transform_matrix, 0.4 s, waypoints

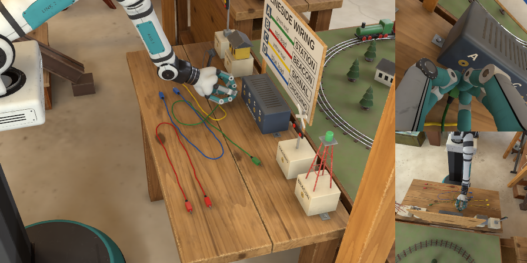R 762 116 51, 87 -11 -48, -24 -95 -22, 7, tips 0 -11 139, 3 -1 136, 7 8 140, -3 13 141, -11 -10 141. Base. Camera 293 -1124 997, 20 73 -65, 96 -27 0
matrix: 0.433 -0.240 0.869 0.762 -0.308 -0.945 -0.107 0.116 0.847 -0.221 -0.484 0.051; gripper: 0.007; thumb: 0.000 -0.011 0.139; index: 0.003 -0.001 0.136; middle: 0.007 0.008 0.140; ring: -0.003 0.013 0.141; little: -0.011 -0.010 0.141
base: 0.000 0.000 0.000

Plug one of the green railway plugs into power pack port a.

matrix: 0.591 -0.371 0.717 0.756 -0.360 -0.916 -0.178 0.135 0.722 -0.152 -0.674 0.052; thumb: 0.000 0.003 0.129; index: -0.014 0.005 0.121; middle: -0.009 -0.013 0.119; ring: 0.009 -0.012 0.119; little: 0.014 0.006 0.118
